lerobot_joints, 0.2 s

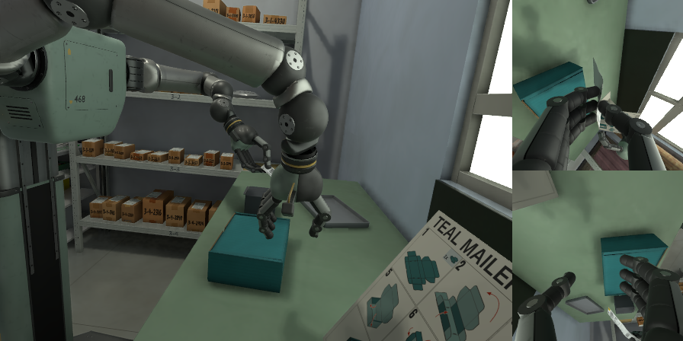R joints 107 24 -127 66 -50 41 -38, 676 -157 974, -1 37 -93, -100 -1 0, 66, tips 0 -43 145, 23 41 146, 0 41 147, -23 41 146. L joints 89 64 -97 132 -40 -34 -54, 568 157 1019, 69 -34 -64, 64 -10 76, 0, tips 0 9 144, 23 -6 146, 0 -6 146, -23 -6 145. Torso joints 743. Base. Camera 695 -742 1218, -16 96 -23, 98 18 7
{"right_j1.pos": 107.2, "right_j2.pos": 24.1, "right_j3.pos": -126.9, "right_j4.pos": 65.9, "right_j5.pos": -49.9, "right_j6.pos": 41.1, "right_j7.pos": -38.2, "right_grip.pos": 53, "right_thumb_x.pos": 0.0, "right_thumb_y.pos": -42.9, "right_thumb_z.pos": 145.1, "right_index_x.pos": 23.0, "right_index_y.pos": 41.1, "right_index_z.pos": 146.4, "right_middle_x.pos": 0.0, "right_middle_y.pos": 41.1, "right_middle_z.pos": 146.5, "right_ring_x.pos": -23.0, "right_ring_y.pos": 41.3, "right_ring_z.pos": 146.3, "left_j1.pos": 89.4, "left_j2.pos": 64.1, "left_j3.pos": -97.0, "left_j4.pos": 131.6, "left_j5.pos": -39.7, "left_j6.pos": -34.4, "left_j7.pos": -54.2, "left_grip.pos": 0, "left_thumb_x.pos": 0.0, "left_thumb_y.pos": 9.1, "left_thumb_z.pos": 144.2, "left_index_x.pos": 23.0, "left_index_y.pos": -5.9, "left_index_z.pos": 145.8, "left_middle_x.pos": 0.0, "left_middle_y.pos": -6.3, "left_middle_z.pos": 146.3, "left_ring_x.pos": -23.0, "left_ring_y.pos": -6.3, "left_ring_z.pos": 145.5, "t1.pos": 743.5, "forward.pos": 0.0, "left.pos": 0.0, "turn_left.pos": 0.0}

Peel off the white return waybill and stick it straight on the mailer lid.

{"right_j1.pos": 107.3, "right_j2.pos": 24.2, "right_j3.pos": -126.9, "right_j4.pos": 66.0, "right_j5.pos": -49.9, "right_j6.pos": 41.2, "right_j7.pos": -38.2, "right_grip.pos": 53, "right_thumb_x.pos": 0.0, "right_thumb_y.pos": -42.5, "right_thumb_z.pos": 144.7, "right_index_x.pos": 23.0, "right_index_y.pos": 41.4, "right_index_z.pos": 146.4, "right_middle_x.pos": 0.0, "right_middle_y.pos": 41.4, "right_middle_z.pos": 146.6, "right_ring_x.pos": -23.0, "right_ring_y.pos": 41.7, "right_ring_z.pos": 146.3, "left_j1.pos": 91.3, "left_j2.pos": 53.0, "left_j3.pos": -98.1, "left_j4.pos": 128.8, "left_j5.pos": -44.1, "left_j6.pos": -38.9, "left_j7.pos": -46.9, "left_grip.pos": 0, "left_thumb_x.pos": 0.0, "left_thumb_y.pos": 8.6, "left_thumb_z.pos": 143.5, "left_index_x.pos": 23.0, "left_index_y.pos": -5.7, "left_index_z.pos": 145.6, "left_middle_x.pos": 0.0, "left_middle_y.pos": -4.5, "left_middle_z.pos": 145.8, "left_ring_x.pos": -23.0, "left_ring_y.pos": -6.3, "left_ring_z.pos": 145.4, "t1.pos": 742.9, "forward.pos": 0.0, "left.pos": -0.2, "turn_left.pos": 0.0}
